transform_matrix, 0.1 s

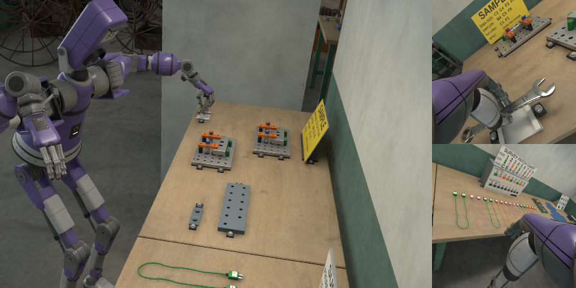R 375 -406 318, 0 0 -100, 92 -38 0, 96, tips 15 -12 123, 21 106 124, 4 106 125, -13 107 122. L 256 683 71, 0 0 -100, -94 -34 0, 13, tips 15 -33 124, 24 -61 125, 6 -61 125, -10 -42 56. Base. Camera 1193 -1091 954, -38 79 -48, 88 47 7
right matrix: 0.382 0.924 0.002 0.375 0.924 -0.382 0.003 -0.406 0.004 0.001 -1.000 0.318; gripper: 0.096; thumb: 0.015 -0.012 0.123; index: 0.021 0.106 0.124; middle: 0.004 0.106 0.125; ring: -0.013 0.107 0.122
left matrix: 0.337 -0.942 -0.001 0.256 -0.942 -0.337 -0.003 0.683 0.002 0.002 -1.000 0.071; gripper: 0.013; thumb: 0.015 -0.033 0.124; index: 0.024 -0.061 0.125; middle: 0.006 -0.061 0.125; ring: -0.010 -0.042 0.056
base: 0.000 0.000 0.000

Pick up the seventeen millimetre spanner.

right matrix: 0.382 0.924 0.002 0.375 0.924 -0.382 0.004 -0.406 0.004 0.001 -1.000 0.318
left matrix: 0.220 -0.976 -0.002 0.280 -0.976 -0.220 -0.003 0.661 0.002 0.002 -1.000 0.087; gripper: 0.000; thumb: 0.016 -0.051 0.119; index: 0.023 -0.052 0.122; middle: 0.005 -0.053 0.121; ring: -0.011 -0.043 0.055
